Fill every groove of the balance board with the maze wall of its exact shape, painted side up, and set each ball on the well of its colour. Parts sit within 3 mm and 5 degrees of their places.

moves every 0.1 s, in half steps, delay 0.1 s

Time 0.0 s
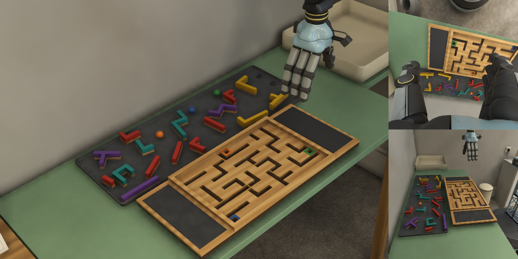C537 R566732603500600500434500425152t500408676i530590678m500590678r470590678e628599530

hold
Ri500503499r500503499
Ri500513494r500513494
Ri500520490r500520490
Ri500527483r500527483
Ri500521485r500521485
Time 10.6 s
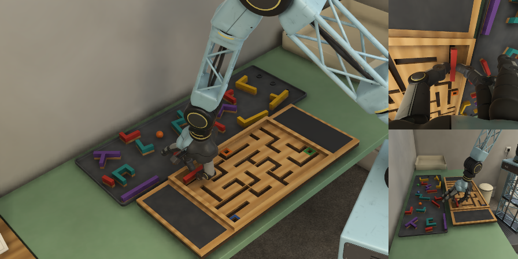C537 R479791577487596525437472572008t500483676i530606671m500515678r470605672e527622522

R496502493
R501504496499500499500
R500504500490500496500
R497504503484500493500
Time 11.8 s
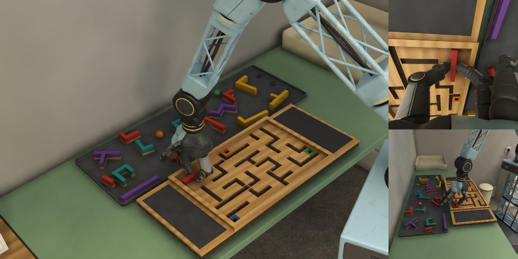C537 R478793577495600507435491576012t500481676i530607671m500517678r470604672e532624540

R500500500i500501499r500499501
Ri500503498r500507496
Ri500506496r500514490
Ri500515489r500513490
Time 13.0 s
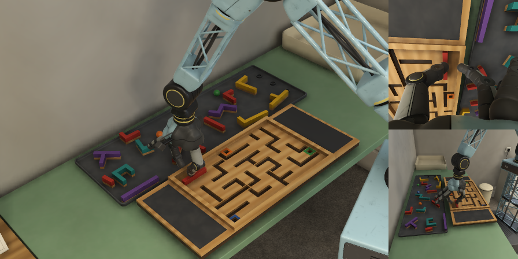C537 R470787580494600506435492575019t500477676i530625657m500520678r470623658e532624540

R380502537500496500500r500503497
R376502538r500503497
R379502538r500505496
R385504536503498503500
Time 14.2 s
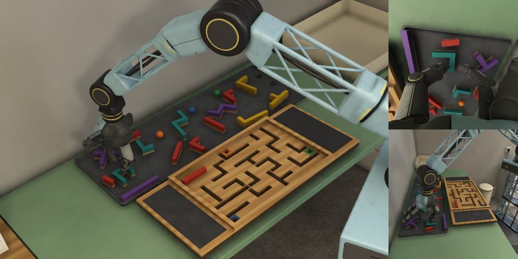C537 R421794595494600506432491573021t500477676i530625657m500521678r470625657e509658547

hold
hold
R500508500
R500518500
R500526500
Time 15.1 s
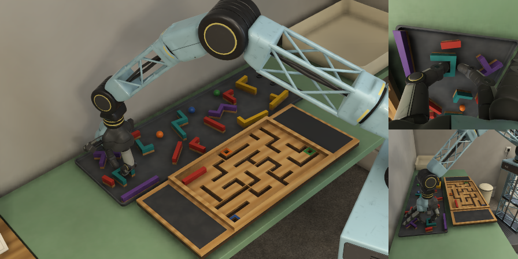C537 R421799595494600506432491573017t500479676i530625657m500519678r470625657e507661548

R500500500t500506500m500495500
Rt500501500m500499500
Rt500503499i500499501m500495498r500498502
Rt500504497i500494505m500492496r500494505
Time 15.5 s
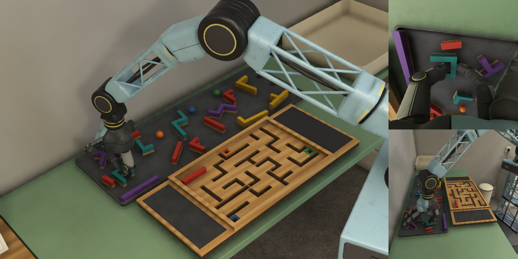C537 R421800595494600506432491573010t500483677i530625657m500517679r470625657e507661548

Ri500492507r500493506
R503496500500502500500t500506498i500492506m500491497r500493506
R514484500501506499500i500492506r500492506
R528468500500512497500i500493505m500492498r500492506
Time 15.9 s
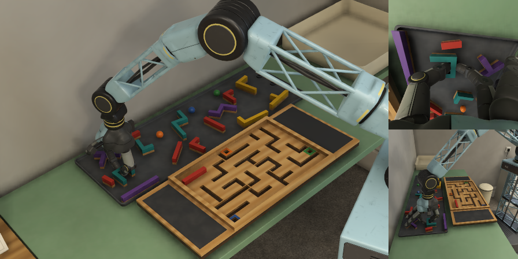C537 R421799595494600506433491573008t500483676i530616664m500515678r470618663e507661548

R558444498497524497500i500492505
R588428499497534497500i500492505r500494504
R613434498497544494500i500493504
R629458497496550493500i500493504
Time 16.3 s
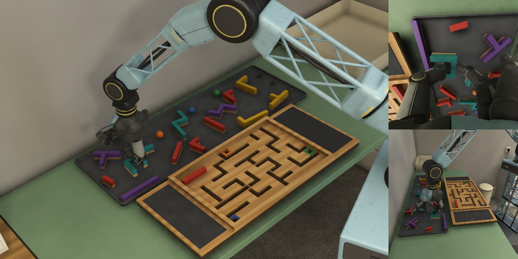C537 R435788595496600506448493585008t500484676i530607670m500515678r470609669e513649544

R634484497493552493500r500497502
R637494500493554493500
R637498500493554493500
R636500498491554494500
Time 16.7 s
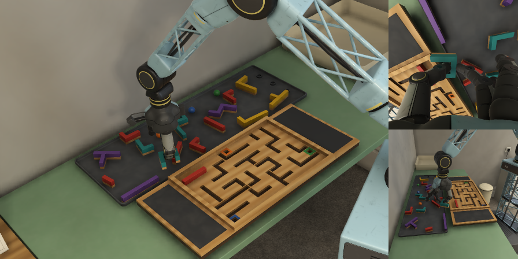C537 R462784594501600503483498598008t500484676i530602673m500515678r470606671e523634541

R637500500493554496500
R639500498493554496500
R637500497491552497500
R636500498491552497500
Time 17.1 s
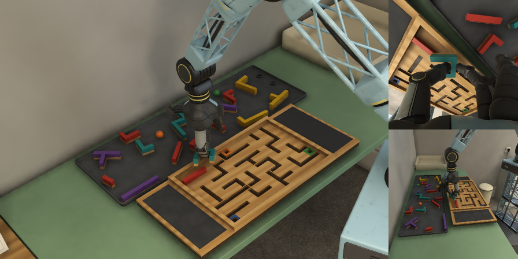C537 R490784593503600496521503598008t500484676i530601673m500515678r470606672e533624542

R636498501493554499500
R634500497493554499500
R631500497492550500500
R622500498493546502500
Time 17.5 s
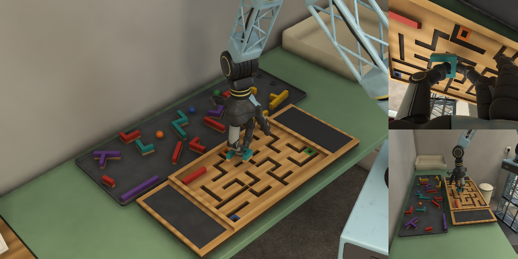C537 R518784593500600491556508582008t500484676i530601673m500515678r470606672e545617545

R598500500494538500500
R569500498496528499500
R538504498499514499500
R516508501500506500500
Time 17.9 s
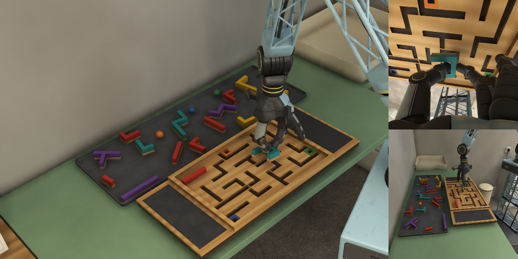C537 R537784592496599488575511565008t500484676i530601673m500515678r470606672e555613550

R503506500
hold
R500500500
hold
hold
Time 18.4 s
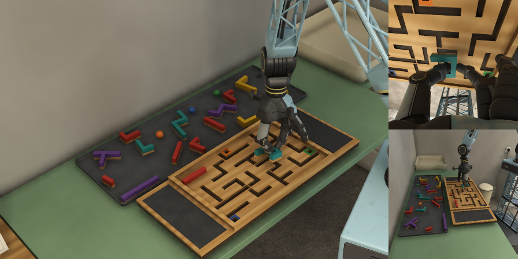C537 R538785592496599488576511564008t500484676i530601673m500515678r470606672e556613552

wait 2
R501510501
R503520500
R501524499
R500518497
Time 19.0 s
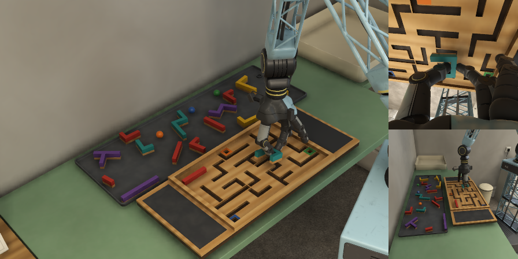C537 R538787592496599488576511564008t500484676i530601673m500515678r470606672e555614553

R500514497
R499512499
R497508503
R497504506
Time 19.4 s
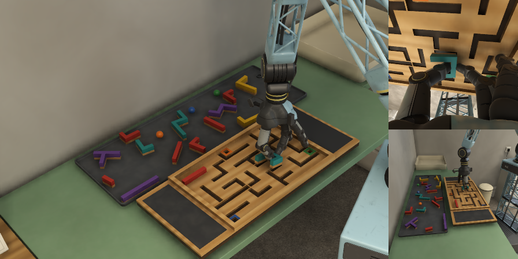C537 R538791592496599488576511565008t500484676i530601673m500515678r470606672e554616556

R500502506
R503502506503500500500
R501502501508500497500
R499504496517500491500
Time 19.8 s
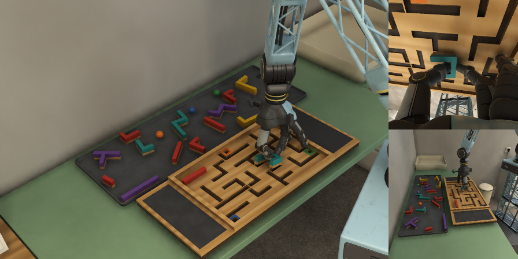C537 R538792593496599488576511565008t500484676i530601673m500515678r470606672e554617556

R496506490521500487500e454498447
R493506490524500487500t500504499i500499500m500493498e453500443
R496504493518500490500t500501499m500498499e460502452
R497500497511500494500t500499500i500501500m500501500
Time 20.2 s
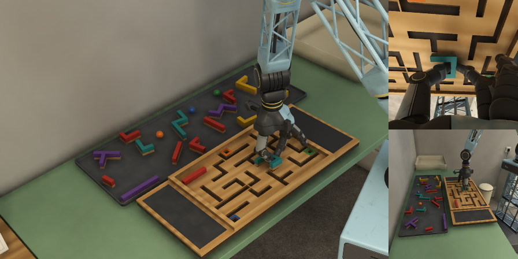C537 R538793592503600501576497565009t500483676i530601673m500515679r470606672e547617548

R500500500506500497500i500501500
Rt500499500m500501500
Rt500499500m500501500
Rt500497500m500503500
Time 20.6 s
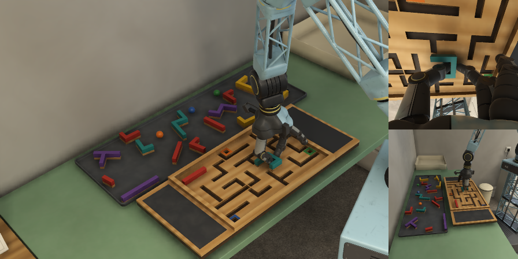C537 R537793592506600507576491565012t500482676i530602673m500517679r470606672e543617543

R500500500t500496500m500503500
Ri500501499r500501499
Rt500498500i500512493r500510493
Ri500516490m500500499r500513491
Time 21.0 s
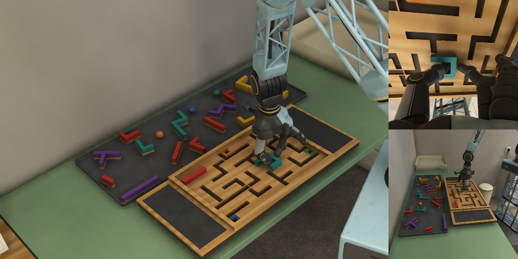C537 R537793592506600507576491565018t500479676i530602673m500520679r470605672e543617543

R500498500i500515489r500513490
R500486500i500510492r500510492
R497472506i500508493r500505496
R493470524i500506495
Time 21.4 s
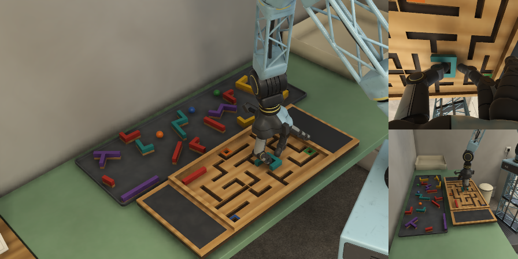C537 R537792592506600507576491565018t500478676i530618662m500520678r470618663e543616542

R485478550t500499499m500501500r500504497
R476490582
R467498608t500499500m500501500
R462502625499502499500
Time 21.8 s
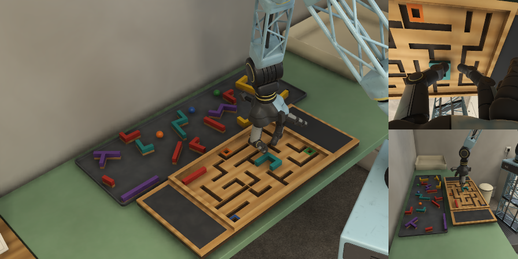C537 R534787601506600507576491565019t500477676i530624657m500520678r470624658e543616543

R461500632
R459500633
R459500634
R459502634
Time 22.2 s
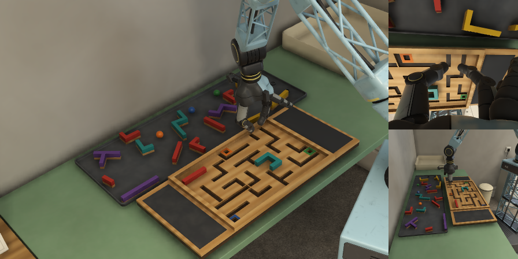C537 R526787628507600505576491564020t500477676i530624657m500521678r470624658e538627555

R458500632
R459500634501502501500
R459500634
R461504629
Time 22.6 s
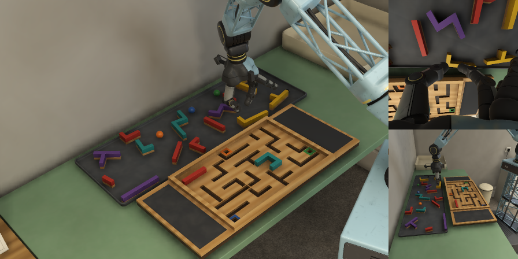C537 R518787656507600505576491564021t500477676i530624657m500521678r470623658e535641568

R463508621
R472522598
R478532571
R486532540
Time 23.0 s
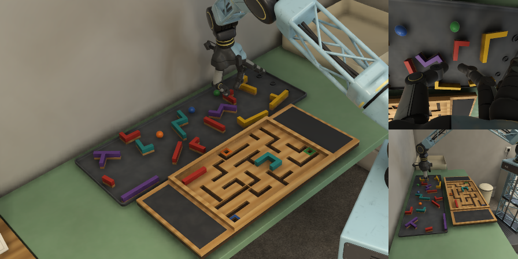C537 R511789680508600505577491564021t500477676i530624657m500521678r470623658e534659582

R495522517
hold
R499504499
hold
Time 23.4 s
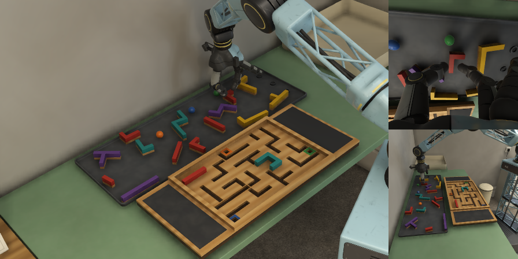C537 R509794686507600505577491564021t500477676i530624657m500521678r470623658e534667586

hold
hold
R501508496500502500500
R501518493
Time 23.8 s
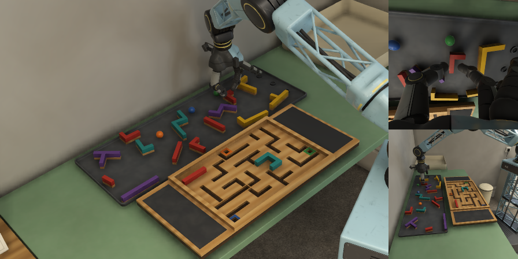C537 R509794685507600506577491563021t500477676i530624657m500521678r470623658e534667586

R500526494
R500524497t500502500m500499500
R500518497t500506500m500495500
R500512500
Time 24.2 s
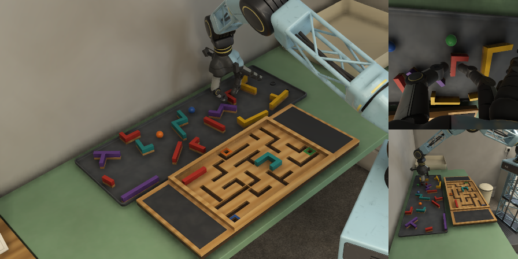C537 R509799685507600505577491563019t500478676i530624657m500520678r470623658e533669587

Rt500506500m500495500
R500502500t500506500m500495500
Rt500501499m500499499
Rt500503498i500497502m500494497r500499500
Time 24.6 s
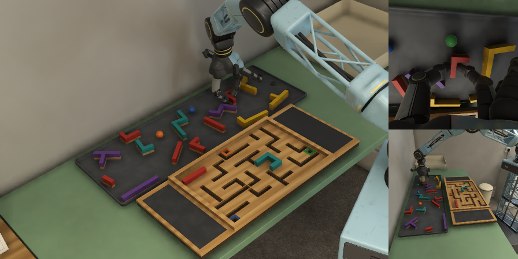C537 R509800684507600505577491563010t500483676i530624657m500516679r470623658e533670587

Rt500504498i500493506m500492497r500495504
Ri500492506r500493506
R501496499i500492506r500495504
R501486490500492500500i500492506r500497502
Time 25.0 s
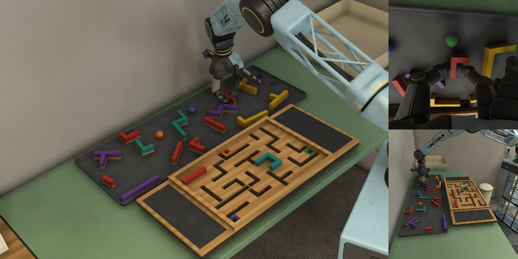C537 R509800684507600505577491563009t500483676i530617663m500515678r470615665e533670587

R503470477501482499500i500492505r500497502
R504442456501464499500i500492505r500497502
R508426435501446496500t500505498i500492505r500495503
R513432418504430496500i500493504
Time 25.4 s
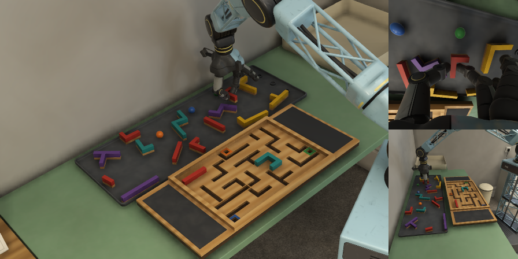C537 R510792678506600508564490576009t500483676i530608669m500515678r470612668e534661583

R513456404504420496500i500494504r500496503
R513478398503416494500r500495503
R513492398503416494500r500497502
R513500398503416497500r500500499
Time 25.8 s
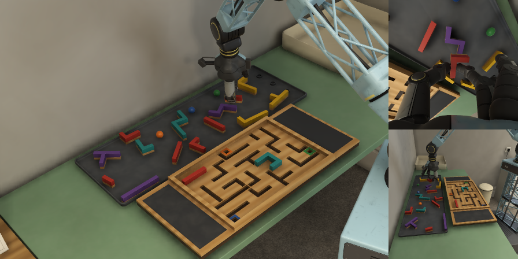C537 R512784659504599514512485598009t500483676i530601673m500515678r470605672e541639571

R514500399504416499500i500499500r500500499
R516498401503416500500r500498501
R514498399503416500500r500495503
R516500401504416501500
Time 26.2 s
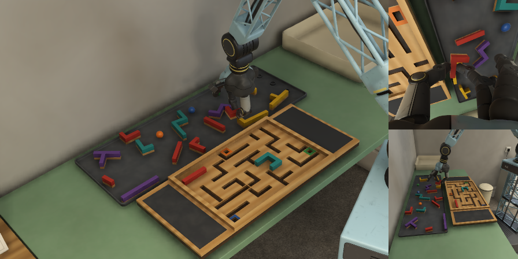C537 R515784638495598518453482587009t500483676i530600674m500515678r470604672e552625566

R516500401503416503500
R516500401503416503500
R516500404501416504500
R513500406501418504500
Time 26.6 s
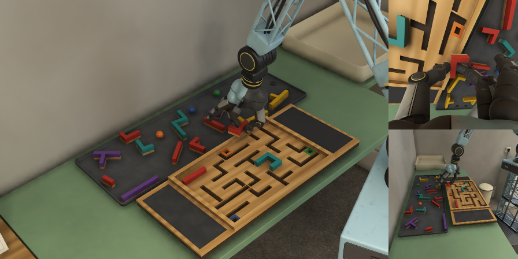C537 R517784617483597515412478543009t500483676i530600674m500515678r470601674e567616566

R514498411500422506500
R513500412500424506500
R514500414499424504500
R513502415499424504500
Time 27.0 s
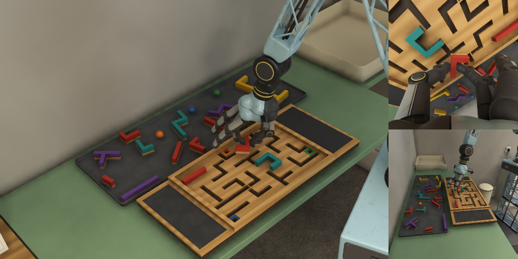C537 R520784597475597505404475488009t500483676i530600674m500515678r470600674e583614570

R510502418497424506500
R510502429496434504500
R508500446496450504500
R504504467497470503500
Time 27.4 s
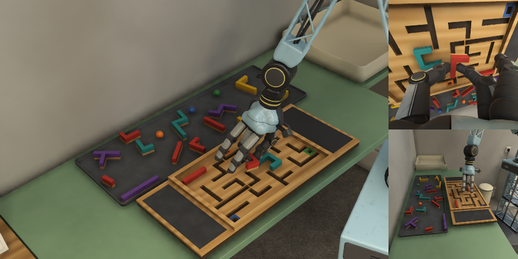C537 R522784581473596491422473443009t500483676i530600674m500515678r470600674e596617577

R503510486
R500510497497498500500
hold
hold
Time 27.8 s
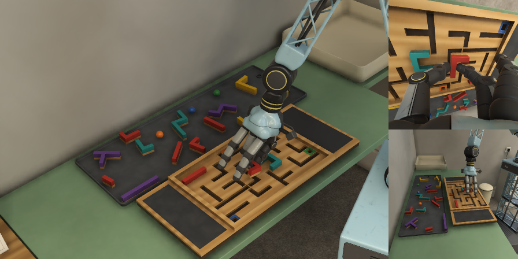C537 R522785578473596488428472436009t500483676i530600674m500515678r470600674e599619581

R500500500
hold
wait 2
R501512499499498499500
R501524499
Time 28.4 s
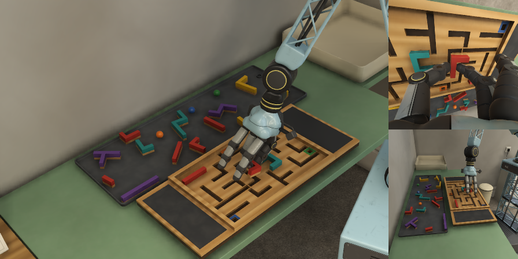C537 R522785578473596487428472437009t500483676i530600674m500515678r470600674e599620581

R499526499499498499500
R496520499
R497516500
R500514500
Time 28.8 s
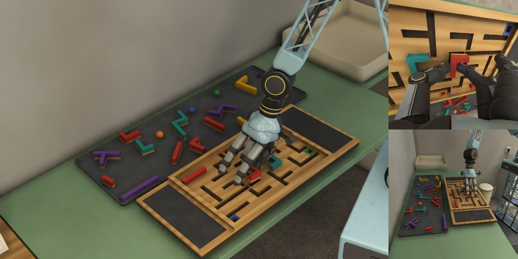C537 R522790577474596486429472436009t500483676i530600674m500515678r470600674e596623584

R503508497
R506502494
R506500497
R504502501501500499500
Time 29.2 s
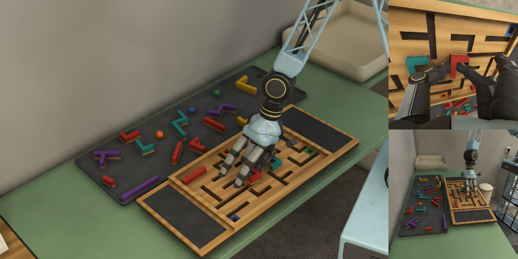C537 R523792577474596486429472436009t500483676i530600674m500515678r470600674e595624585

R501504501504500490500
R496504499507500482500e434484467
R490504496508500477500
R493504496508500474500t500503499m500494498
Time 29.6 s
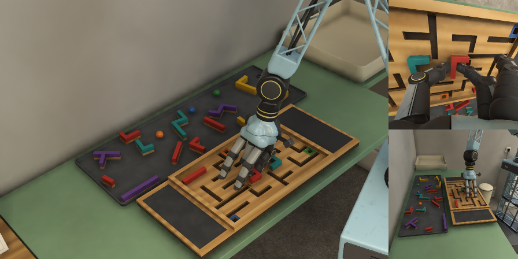C537 R522793577482598489427479435009t500483676i530600674m500515678r470600674e588622581

R494502497508500480500t500501500m500498499
R494500497506500489500t500499500m500501500
R499500499503500494500
Rt500499500
